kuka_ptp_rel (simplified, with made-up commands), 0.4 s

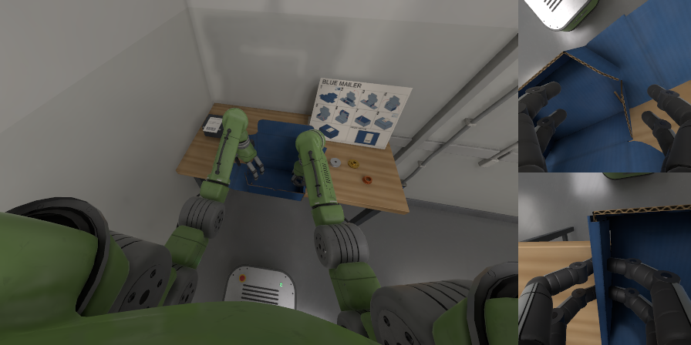R joints -13 -11 80 34 40 -130 -27, 517 -128 921, 1 -12 -99, 8 99 -12, 4, tips 18 -11 141, 18 8 139, -18 9 139, -18 -10 142. L joints -6 -3 70 46 67 -146 -61, 532 113 964, -1 -15 -99, 63 77 -12, 99, tips 18 57 146, 18 -58 146, -18 -56 147, -18 56 146. Torso joints 745. Base. Head 8 56. Camera 102 12 1580, 55 8 -83, 14 -99 0

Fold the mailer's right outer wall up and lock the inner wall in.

R: PTP_REL {A1 3.08, A2 -1.59, A3 0.27, A4 1.93, A5 -0.21, A6 0.27, A7 -4.22}
R: GRIP(0.0)
L: PTP_REL {A1 2.16, A2 1.36, A3 -6.25, A4 6.50, A5 7.19, A6 -4.35, A7 -32.52}
L: GRIP(96.5)
